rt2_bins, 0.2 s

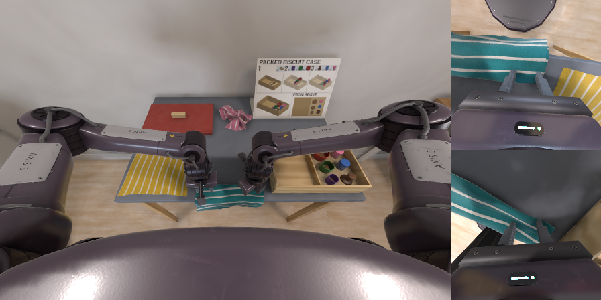R 341 -104 14, 0 0 -100, 57 -82 0, 42. L 341 86 15, 0 0 -100, -6 100 0, 42. Base. Head 0 56. Camera 126 0 633, 56 0 -83, 0 -100 0

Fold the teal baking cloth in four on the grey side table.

0 124 127 128 128 127 129 157 122 128 128 129 127 129 151 128 128 128 128 128
